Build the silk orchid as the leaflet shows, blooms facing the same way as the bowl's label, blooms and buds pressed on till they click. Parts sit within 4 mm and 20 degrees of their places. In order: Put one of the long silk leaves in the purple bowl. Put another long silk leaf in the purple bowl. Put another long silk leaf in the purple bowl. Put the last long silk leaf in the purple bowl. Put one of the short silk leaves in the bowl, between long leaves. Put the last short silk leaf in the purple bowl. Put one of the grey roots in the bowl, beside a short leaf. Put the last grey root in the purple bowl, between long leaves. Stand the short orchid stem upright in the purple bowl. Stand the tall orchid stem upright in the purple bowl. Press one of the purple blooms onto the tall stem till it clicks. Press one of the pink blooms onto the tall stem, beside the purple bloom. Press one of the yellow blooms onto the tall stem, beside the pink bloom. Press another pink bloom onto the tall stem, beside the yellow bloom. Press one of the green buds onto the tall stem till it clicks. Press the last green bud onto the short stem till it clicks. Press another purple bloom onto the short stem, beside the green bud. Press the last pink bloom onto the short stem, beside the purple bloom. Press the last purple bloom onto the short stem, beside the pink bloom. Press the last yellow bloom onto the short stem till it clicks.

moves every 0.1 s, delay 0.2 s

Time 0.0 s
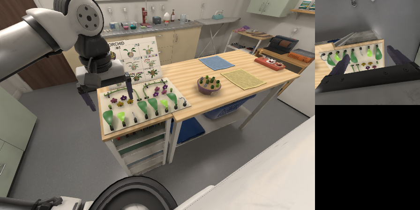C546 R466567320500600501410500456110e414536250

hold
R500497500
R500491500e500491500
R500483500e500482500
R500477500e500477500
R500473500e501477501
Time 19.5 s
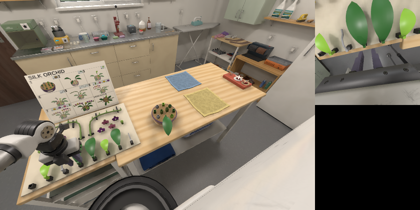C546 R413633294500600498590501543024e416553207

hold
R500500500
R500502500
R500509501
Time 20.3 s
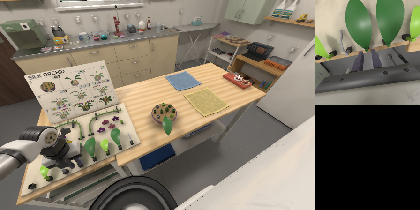C546 R413641294499600497590502543024e415556208

hold
hold
R500499500500500500476
hold
R500500500
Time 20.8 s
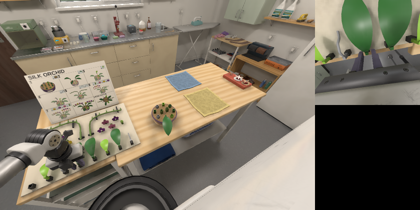C546 R412642294499600497590502543024e414557209

hold
hold
hold
hold
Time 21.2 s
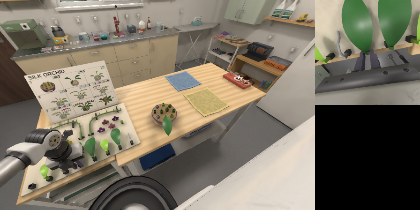C546 R412642294499600497590502543007e414557209

R500496500
R500489500
R500482500
R500478500
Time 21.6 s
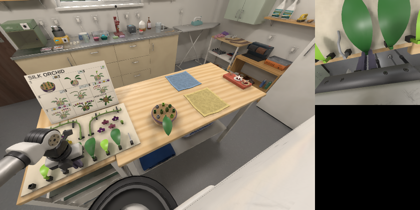C546 R413640294499600497590502543007e415556208

R507475505
R516473513500499499500
R528476525500495500500
R540482534500490500500e488493535
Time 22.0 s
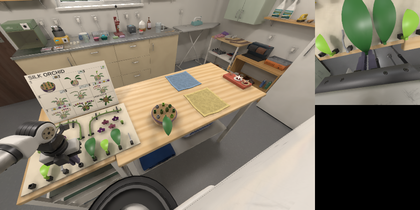C546 R416630297499600498590502543007e416551210

R547489540500484500500e482506545
R549494541500480499500e484505551
R549496541500477499500e491494557
R549496542501476500500e493500560
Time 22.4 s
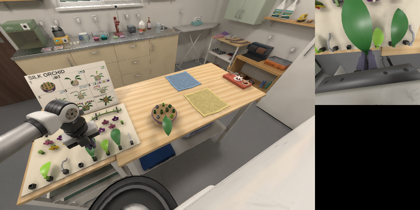C546 R435624313500600498579501562007e410550228

R549496542501476500500e495508562
R548496542501476500500e502502563
R548496542501476500500e510493564
R549496542501476500500e514495563
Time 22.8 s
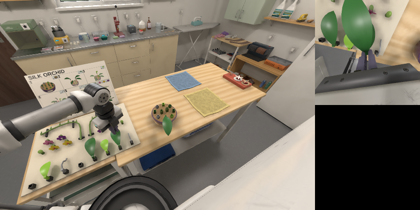C546 R460622333501600499548501588007e409550255

R549497542501476500500e516508563
R548497541501476501500e521508561
R548497542501477501500
R549496542501479500500
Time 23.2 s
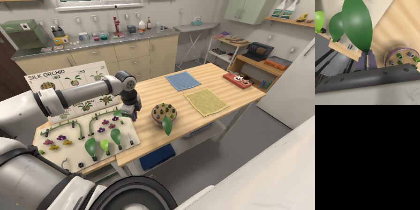C546 R479621349501600500519500598007e417550283

R545498538501485500500
R539501534501491500500
R527506524501496500500
R513511512
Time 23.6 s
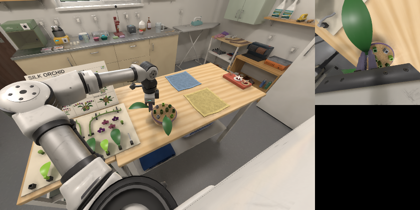C546 R500621367500600501495499600007e432549304

R504510504
hold
hold
R499500499500499500500
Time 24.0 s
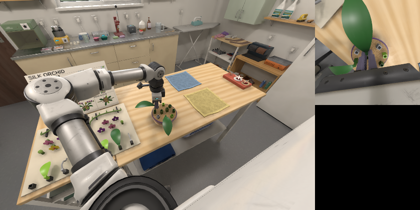C546 R502624368500600502495498600007e435551308

hold
hold
hold
R500501500
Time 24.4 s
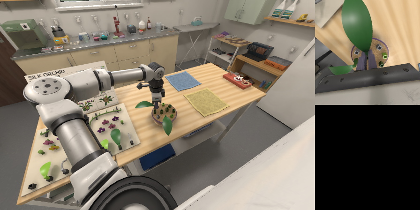C546 R502624368500600502494498600007e434551308

R500504500499501500500
R500505500
R499505500
R499505500
R500505500
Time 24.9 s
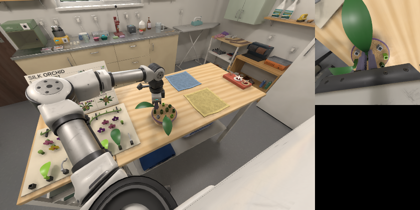C546 R502626368500600501495499600007e435552308

R500505500
R500506500
R500506500
R500505500
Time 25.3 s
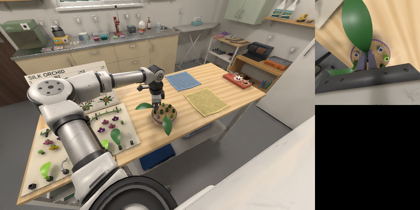C546 R502628368500600501495499600007e434553309

R500505500
R500505500
R500505500
hold
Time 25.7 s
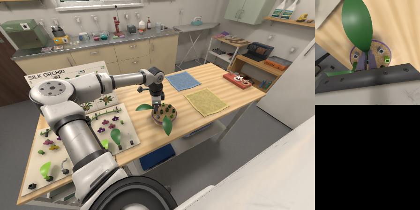C546 R502631368500600501495499600007e434554309

hold
R500501500500500500517
hold
hold
hold
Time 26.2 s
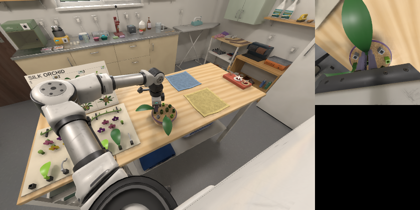C546 R502631368500600501494499600010e435554309

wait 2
R500499500
R500491500
R499481499
R494476493500501500500
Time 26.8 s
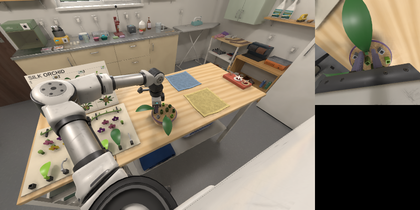C546 R502631368500600501495499600024e435554309

R486478484500503500500
R476484471500512500500e476494470
R466492460499523500500
R461500454499531499500
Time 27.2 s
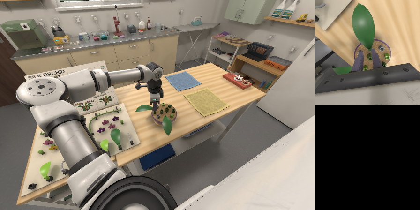C546 R496621361500600501503499600024e428549301

R460505452499535499500
R460509452499537500500
R460512453499537500500
R460514454499537500500
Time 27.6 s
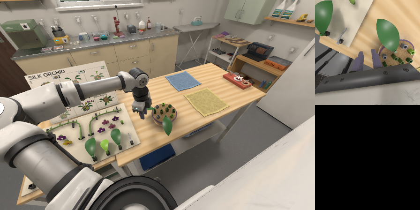C546 R480621344500600500544500590024e414552278

R461515454499535500500
R464515456499528500500e488517438
R468515461499520500500e494515444
R478516474499511500500e498511463
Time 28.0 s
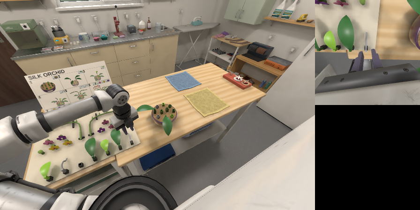C546 R461628322500600499585501552024e406559251

R489515487499504500500e499508483
R496510495
R499504499
hold
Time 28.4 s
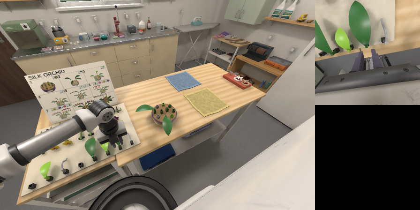C546 R455634314500600498590501543024e405563240

hold
R500508501
R501515503
R501519502
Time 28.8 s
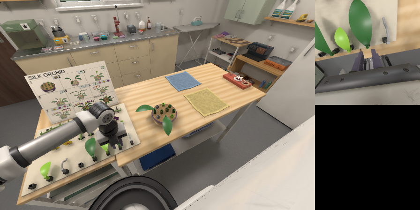C546 R454636315499600498590502544024e405564241

R500518501
R500511500
R500504500
hold
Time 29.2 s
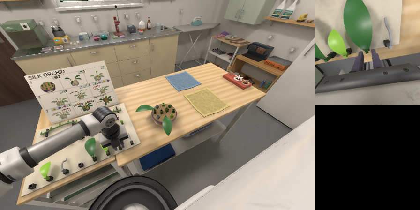C546 R455642315499600498590502543024e405567243

hold
R500500500501500500476
hold
hold
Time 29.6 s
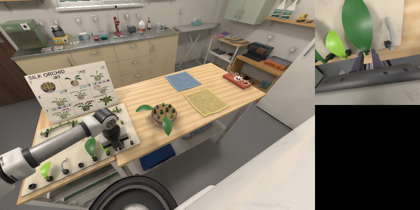C546 R455643315499600498590501543024e405567243

hold
hold
hold
R500499500
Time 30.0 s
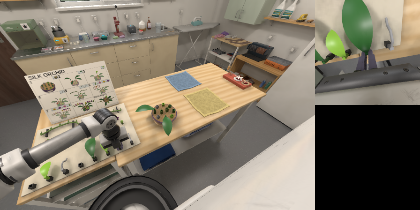C546 R455643315499600499590501543007e405567242

R500493500
R500487500
R500481500
R501477501
R509475509499501500500
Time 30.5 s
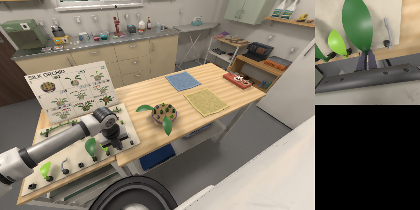C546 R455638315499600499590501544007e405565242

R519475519499504500500
R532478532500511500500
R542481541501518499500
R546483545501525499500
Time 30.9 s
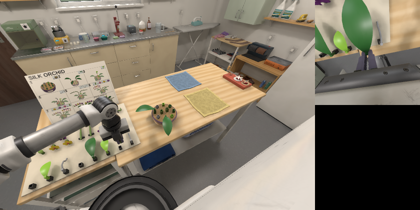C546 R463627323499600498593501536007e406559254

R547485545501529500500
R548489546501530500500e526502568
R548493547501531499500e530506564
R549496547501531499500e535506560
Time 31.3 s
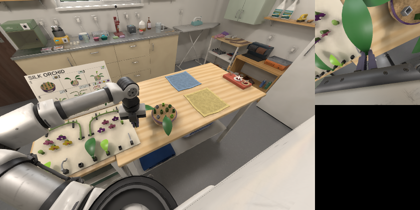C546 R481621340499600499600501502007e415558284

R549498547501531499500e539507556
R549500547501530499500
R547501547501528499500
R544502543502521499500
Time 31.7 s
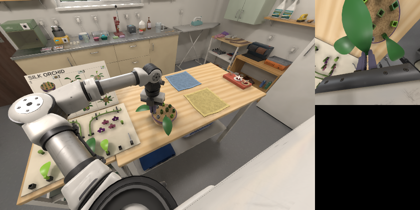C546 R503619360500600499590500457007e432561309

R538504537502513499500
R524509524501506500500
R510513512
R501510504
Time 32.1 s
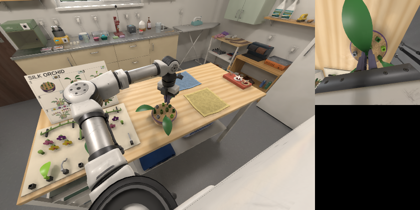C546 R521621376500600500575500434007e449563323

hold
hold
R500500500
hold
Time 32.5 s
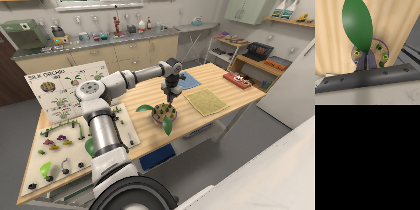C546 R522624378500600500575500434007e450565323

R500502500
R500505500501500501500
R500506500
R500505500
R499505500
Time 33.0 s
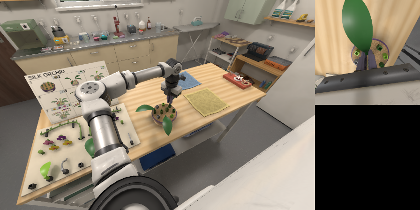C546 R522626378499600501575501434007e450565323

R499505500
R500505500
R500506500
R500506500
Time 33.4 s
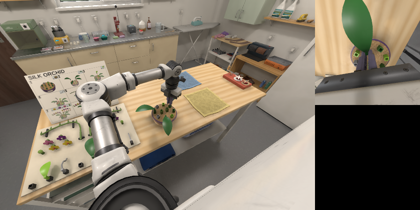C546 R522627378499600501575501434007e450566323

R500505500
R500505500
R500505500
R500504500
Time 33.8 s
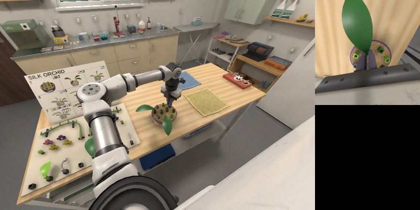C546 R522630378499600501575501434007e450567323

R500502500
hold
hold
R500501500500500500517
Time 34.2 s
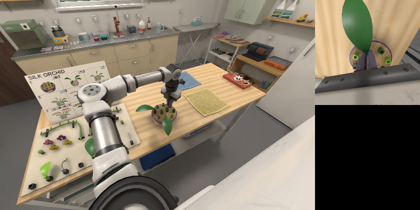C546 R522631378499600501575501434007e450568324

hold
hold
hold
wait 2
R500496500
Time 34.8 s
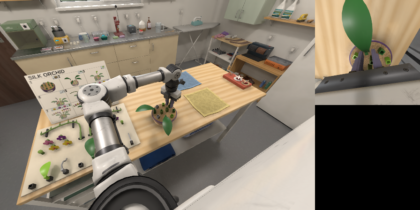C546 R522631378499600501575501434024e450568323

R500486501
R496478498
R488476490
R477480481500498500500
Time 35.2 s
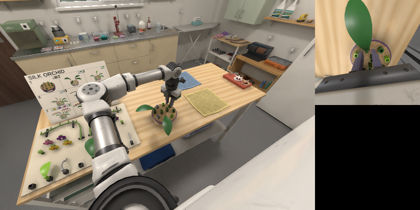C546 R522626378499600501575501434024e449565323

R463487469500493500500
R452494461499487500500
R448497457499482500500e453497454
R448499457499479500500e456499450
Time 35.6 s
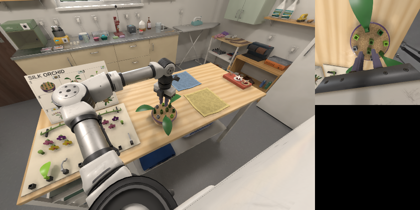C546 R507620366499600502581502442024e434560311

R448501457499477500500
R448503456499476500500
R448506456499476500500
R448508457498477500500
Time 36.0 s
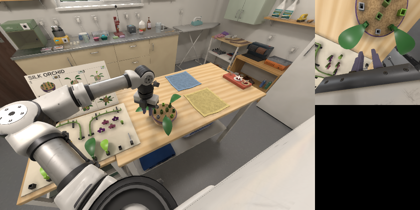C546 R481620345499600501597501476024e416560287

R449509458498477500500
R449509457499476500500e485504430
R449509457499476500500e490507428
R448509458499477500500
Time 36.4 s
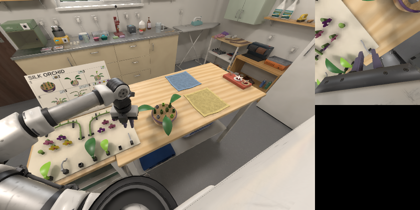C546 R459624327500600500599500511024e406560258

R448509458499479500500
R450509459499482500500
R454510461499487501500
R461511468500492501500
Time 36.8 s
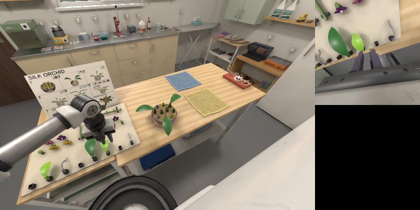C546 R439627311500600499593500537024e407563227

R476514480
R488514491
hold
hold
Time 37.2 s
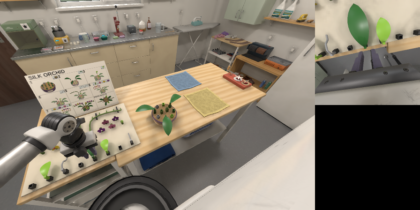C546 R427633302500600499590500543024e411566213

hold
R500500500
R500503500
R500510499499500500500
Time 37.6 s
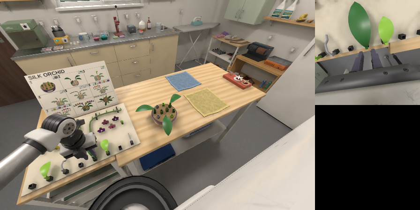C546 R427633302500600499590501543024e411566213

R500517498
R500521499
R500519500e498513501
R500511500
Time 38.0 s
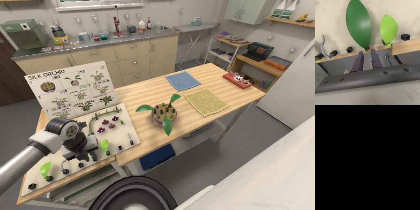C546 R427640301500600498590501543024e410569214

hold
hold
hold
R499499500500499500476
hold
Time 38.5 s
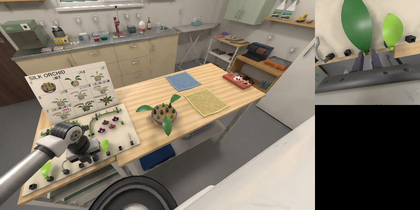C546 R427644301500600498590501543024e410572214

R500500500
hold
hold
hold
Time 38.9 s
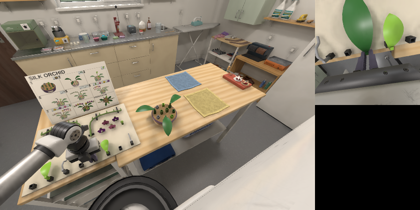C546 R427643301500600498590501544007e410572214

R500498500
R500492500
R500485500
R500479500
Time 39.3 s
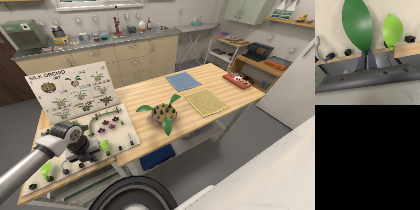C546 R427642301500600498590501544007e410571214

R504477502500501500500
R513477509499502500500
R526479519499505500500
R540483529500513500500
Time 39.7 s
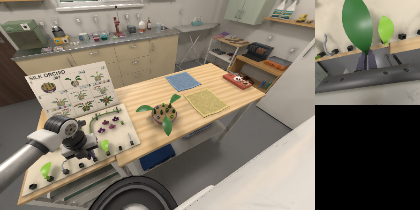C545 R430631304499600498591502542007e410566216

R549486534500522500500
R552487537500530499500
R553487538501535499500
R553487538501538499500
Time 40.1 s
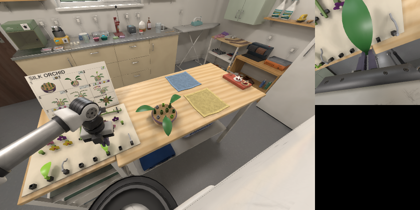C546 R452625319499600498600501507007e406562239

R553488538501539500500e508500571
R554490537501538500500
R554492538501538499500
R554493539500539499500
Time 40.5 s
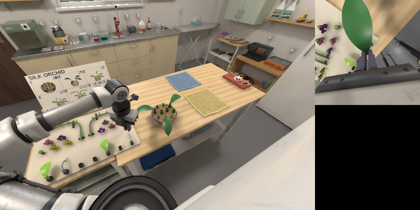C546 R473619333498600499590502457007e409560270

R554494539500539499500
R554495539501539499500
R554497539501538499500
R554500539501535499500
